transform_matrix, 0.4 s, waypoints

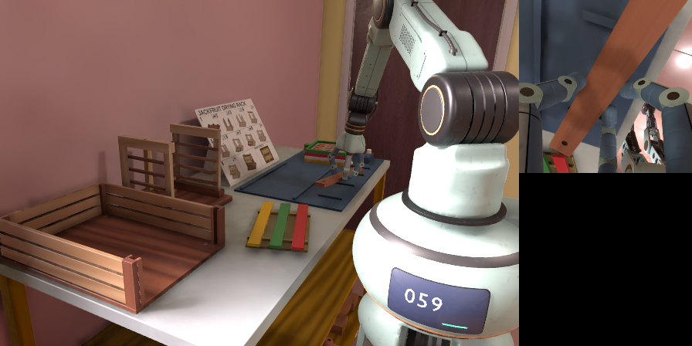R -519 -326 864, -5 -16 -99, 25 95 -17, 35, tips 0 -32 147, 17 15 144, -17 15 143. Base. Camera 719 -4 1253, -85 -43 -30, -46 89 2
matrix: -0.967 0.250 -0.049 -0.519 0.254 0.953 -0.162 -0.326 0.006 -0.170 -0.986 0.864; gripper: 0.035; thumb: 0.000 -0.032 0.147; index: 0.017 0.015 0.144; middle: -0.017 0.015 0.143
base: 0.000 0.000 0.000

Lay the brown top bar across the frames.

matrix: -0.979 0.195 -0.060 -0.449 0.204 0.947 -0.249 -0.420 0.008 -0.256 -0.967 0.948; gripper: 0.020; thumb: 0.000 -0.016 0.142; index: 0.010 0.005 0.140; middle: -0.010 0.006 0.140
